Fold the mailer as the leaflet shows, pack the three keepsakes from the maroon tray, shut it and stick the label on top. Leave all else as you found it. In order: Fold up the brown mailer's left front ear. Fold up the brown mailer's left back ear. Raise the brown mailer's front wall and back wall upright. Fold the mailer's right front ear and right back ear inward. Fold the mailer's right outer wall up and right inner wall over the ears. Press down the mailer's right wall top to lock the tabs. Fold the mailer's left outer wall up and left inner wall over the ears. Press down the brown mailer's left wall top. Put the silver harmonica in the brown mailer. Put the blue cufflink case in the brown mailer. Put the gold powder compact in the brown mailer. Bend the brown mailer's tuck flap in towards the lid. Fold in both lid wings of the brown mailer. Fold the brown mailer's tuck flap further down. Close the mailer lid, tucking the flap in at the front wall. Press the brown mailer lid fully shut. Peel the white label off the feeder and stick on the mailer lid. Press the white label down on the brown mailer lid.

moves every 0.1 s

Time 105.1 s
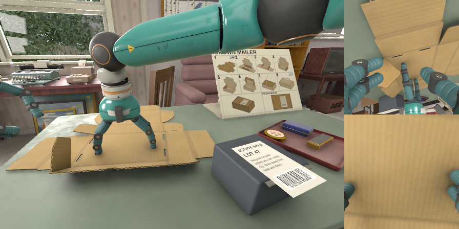C523 R465557329497599512597500526125t500428645i512570646m488570646e538487304 L414536320558581512505481598049t500534646i512468647m488468647e374477239

L508507492485482489500
Rt500506502 L507507494488486491500
L504505497493492495500
hold
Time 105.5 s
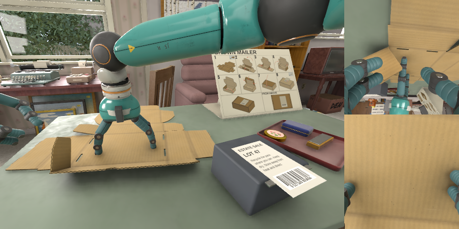C523 R465557329497599512597500526125t500429646i512570646m488570646e538487304 L417538316566574512483500599050t500534646i512467647m488467647e372479237

L500501501
hold
L499501501501501500500t500496500i500504500m500503500
R500513498 L496500501505505504500t500493499i500506499m500506499
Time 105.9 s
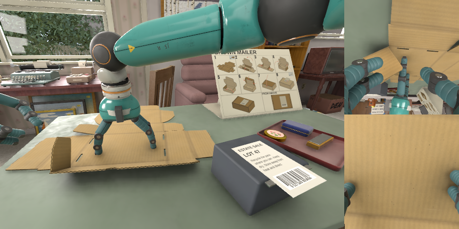C523 R465557329497599512597500526125t500429646i512570646m488570646e538487304 L417538316565575512484498599047t500532646i512469647m488469647e372479236

R500512498 L492498500509510509500t500497500i500503500m500503500
R499511498500497500500 L490497500513514512500t500494499i500505499m500504499
R498511497500494500500t500505501 L489497502515517513500t500486497i500511498m500510498
R498511497500492500500 L488499507515518515500t500498500i500501500m500502500
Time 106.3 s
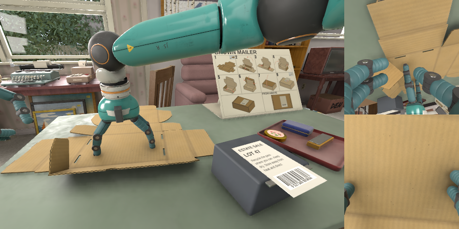C523 R464557329497599512595499530125t500428645i512570646m488569647e538486304 L413536317553583515509477597028t500521644i512477646m488476645e371476235

R499511497499492501500 L489502513515518517500t500492498i500507499m500507499e502491505
R499511497499492501500 L491506521514517518500t500501501i500501501m500501501e506494512
R499511497499492501500t500506502 L493510528512515517500t500497500i500503500m500502500e511500518
R499511497499492501500t500506502m500481504 L494514533509511515500t500488496i500510497m500509497e516505524
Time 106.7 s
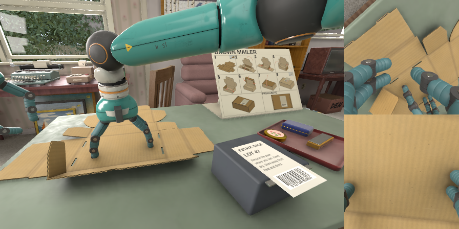C523 R463557328496599511592499540124t500428645i512570646m488568647e537486304 L408539326535591522539464585024t500520644i512480646m488479646e374474240

R499511498500493501500m500482504 L494516537507508513500t500499501i500503500m500503500e520507527
R500512498500495502500 L495519535505505511500i500499501m500499501
Rt500507502m500483504 L496518532505503510500t500498500i500502500m500502500
R501512499499498501500 L496516528504501507500t500502501i500499501m500500501
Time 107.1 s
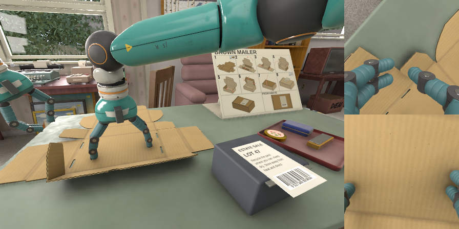C523 R463557327496599512590499543123t500429645i512570646m488568647e537486304 L406547341522594527551465578016t500516644i512483645m488482645e383477251

Rt500506502m500484504 L496513522502499505500t500497500i500502500m500502500
L497508513t500504501i500498501m500499501
Rm500485503 Lt500503501
L500502501
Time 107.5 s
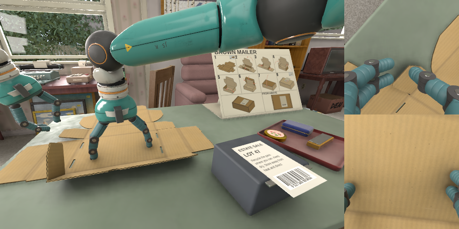C523 R463557327496599512590499543123t500429645i512570646m488568647e537486304 L405549346519594529551466579019t500519645i512482646m488482646e388479256

hold
Rm500486503
hold
R501513499t500505502m500487504 L500505503500501500500
R501515499 L502511508500503500500
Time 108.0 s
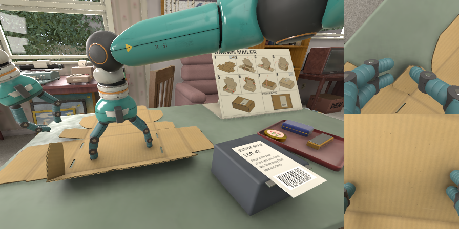C523 R463557327495599512590499543123t500429646i512570646m488568647e537486304 L405549346519594529552466579020t500519645i512482646m488482646e389480256

R501517499 L505516511500503500500
Rm500487503 L506518511500503500500
L507516509
Rt500503501m500487503 L510511506
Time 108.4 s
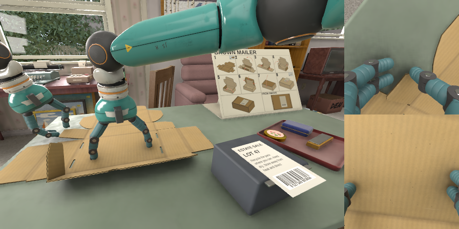C523 R462557327495599511590500543123t500430646i512570646m488569647e537486304 L408556350520594528555465576020t500519646i512482646m488482646e395485261

L511505505
Rm500488504 L511502505
L511497505
Rt500502501 L513490504
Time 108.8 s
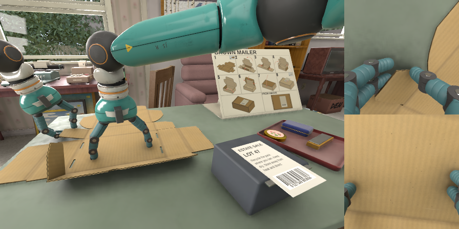C523 R463557327495599511590500543123t500430646i512570646m488569647e537486305 L413557351520594528555465576021t500519646i512482646m488481647e397485263

L515484505m500502500
L518481507
Rt500501500 L523483508
Rm500489503 L526487508m500503499
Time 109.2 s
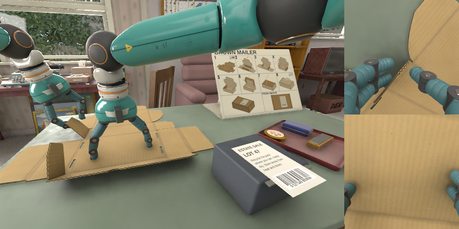C523 R463557327495599511590499543123t500430646i512570646m488569647e537486305 L421549353520594528555466576021t500519646i512482646m488480647e399480264

L527492509m500504499
L528499509
Rt500501501 L527506509
L525513508
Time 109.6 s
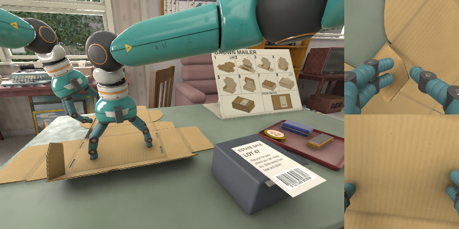C523 R463557327495599512590499543123t500429645i512570646m488569647e537486304 L432547356520594528555466576020t500519646i512482646m488482647e406480269

Rt500500501m500490503 L521517507
L515519505
L509518504
Rm500491503 L505515503
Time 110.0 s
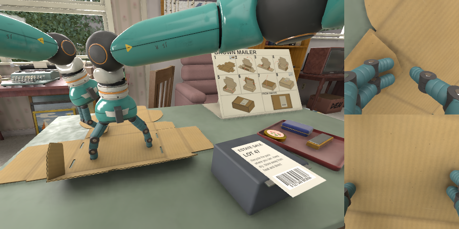C523 R463557328495599511590499543123t500429646i512570646m488569647e537486305 L441553358520594528555466576020t500519646i512482646m488484646e413484271

L501507502500501500500t500504500i500496500m500495500
Rt500499499 L498499502m500493501
Rm500492502 L495492501500504501500t500505500i500493501m500489502
L491487501500507503500m500490502
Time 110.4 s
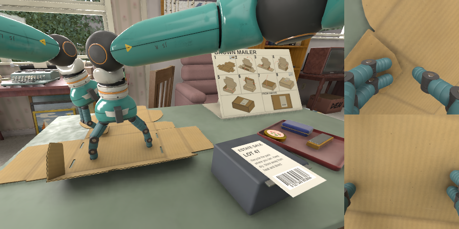C523 R463557327495599511590499543123t500429646i512570646m488569647e537486304 L441553358520594528558466574027t500523646i512478646m488480646e413483271

Rm500492503 L490486500500511505500i500498500m500492501
Rt500499500 L490488499500515508500m500495501
Rm500493503 L490491498500519510500t500497499i500503499m500502499
L489495496499521512500t500493498i500506499m500508499
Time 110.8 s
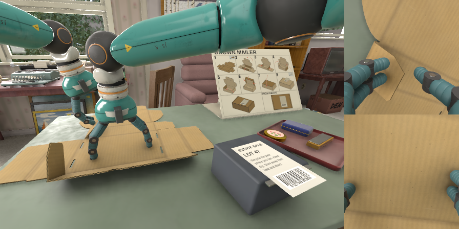C523 R463557327495599512590499543123t500429645i512570646m488569647e537486304 L437548357515596524576473559033t500524645i512477646m488473647e412479271

L489499494499521514500t500487496i500510497m500513497
L490501493499519514500t500489496
L490503493499516513500t500490497i500508498m500509498
Rm500493502 L491503494499513511500t500493498i500507499m500507498
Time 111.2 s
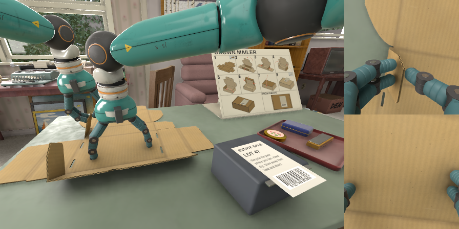C523 R462557327495599512590499543123t500429645i512570646m488569647e537486304 L432547354503598521592490537011t500513642i512486644m488485644e410476271

L494503496499509507500t500507504i500497503m500498502
Rm500494502 L496503498499506504500t500505503i500497502m500498502
L496503500499503503500t500500501i500500501m500501500
L497503501500501501500t500504502i500497501m500497501
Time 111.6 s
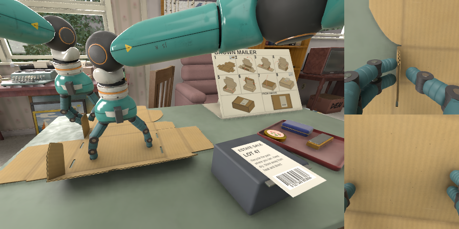C523 R463557327495599512590499543123t500429645i512570646m488569647e537486304 L430548352495598520597500524012t500514644i512486646m488486646e409475271

Lt500502501i500500501m500499500
Rt500500501 L499502501t500495498i500505498m500505499
Rm500495502 Lt500498500i500501500m500500501
Lt500492497i500507497m500506498
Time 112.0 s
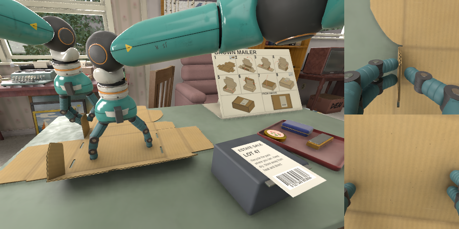C523 R462557327495599511590500544123t500429646i512570646m488569647e537486305 L429548351495598521597500524007t500512643i512488645m488488645e409475271

Lt500486494i500511496m500510496
Li500511496
Rt500499499 Li500509497m500508497
Rm500495502 Lt500488494i500512495m500511496
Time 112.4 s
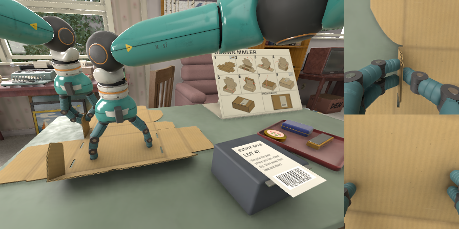C523 R462557327495599511590500544123t500430646i512570646m488570647e537486305 L429548351495598521597500524000t500507642i512491644m488491644e409475271

Rt500498499 Lt500481489i500518492m500516493
Rm500495502 Lt500479487i500519491m500517492
Lt500478486i500520490m500518491
Lt500477486
Rm500496502
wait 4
Rt500499500 L499499497503500501500
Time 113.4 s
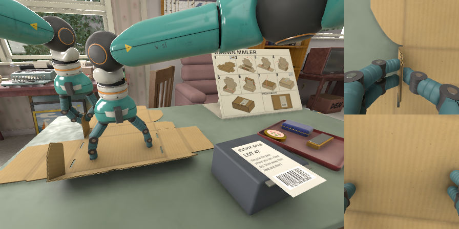C523 R462557327495599511590499544124t500429645i512570646m488570647e537486304 L429548351495598521597500524000t500506642i512492645m488492644e409475271

L500497491506499502500
L501496486509499502500
L503496482511500502500
L505498480512500503500
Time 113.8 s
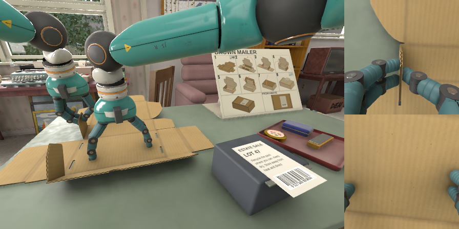C523 R462557327495599511590499544125t500428645i512570646m488570647e537486304 L429546346491594534597500525000t500506642i512492645m488492644e398471265

L507500480512500503500
Rt500502501 L508503480511500502500e484495488
L509507480511501502500
Rt500504502m500492502 L509513481510501503500
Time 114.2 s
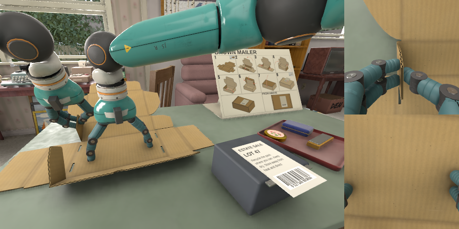C523 R462557327495599511589499545126t500426644i512570646m488572646e537486304 L431545339486586549597500526000t500506643i512492644m488493644e390470259

Rt500505502 L509519482509501503500
L508524483509501502500
Rt500506502m500491503 L506529485508500502500
Rt500507503 L503531488506500502500
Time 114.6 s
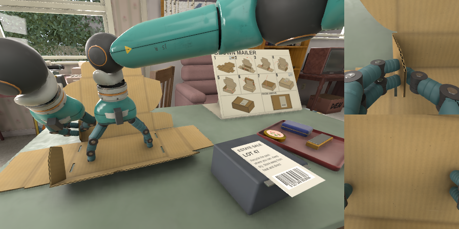C523 R462557327495599511589499545126t500426644i512570646m488572645e537487305 L435549333482573566597500526000t500507643i512491644m488493643e388476257

Rt500508503m500490504 L502530492504501502500
L500528496503501501500
Rt500508503m500489504 L499523500502501500500
Rm500488504 L497511505498501500500
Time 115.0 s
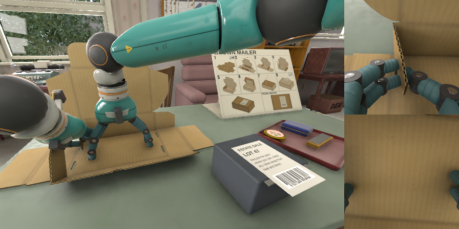C523 R462557328494599512590500544126t500427645i512570646m488573646e537487305 L436554330481567572596499526000t500507643i512491644m488494643e388483256

Rt500509502m500487504 L496504507493501500500
L494497511490501499500
Rt500509503m500486505 L493493514489500498500
Rt500510503m500485505 L492491515488500497500t500479487i500519492m500514494
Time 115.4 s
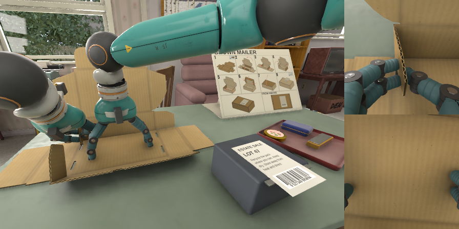C523 R462557328495599512590500544126t500427645i512570646m488573645e537486305 L435551332483575564597500526000t500507643i512491645m488494643e388477257

Rm500484505 L492490515488500497500t500484491i500514494m500510496e504479506
Rt500510503 L492490515491500498500t500494498i500505498m500504499e505482506
Rt500511503m500483505 L494491513493500498500t500500499i500499499m500500501
Rm500482505 L497493509495500499500t500501499i500498499m500499500
